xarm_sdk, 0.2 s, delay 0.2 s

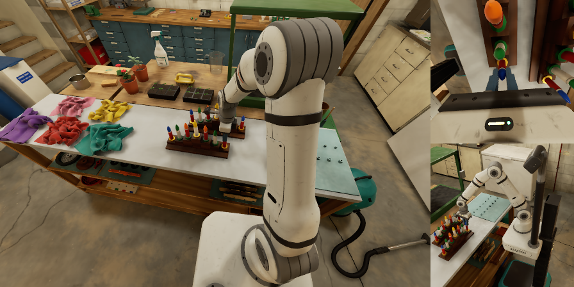R 506 169 116, 0 0 -100, 100 -7 0, 16. Base. Camera -1 159 707, 62 7 -79, 11 -99 0
arm.set_servo_cartesian([505.8, 168.8, 115.9, -179.9, -0.2, 85.8])
arm.set_gripper_position(120)
base.move(0.0, 0.0, 0.0)

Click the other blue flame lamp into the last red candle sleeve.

arm.set_servo_cartesian([505.9, 168.8, 116.5, -180.0, -0.2, 85.8])
arm.set_gripper_position(244)
base.move(0.1, 0.0, 0.0)
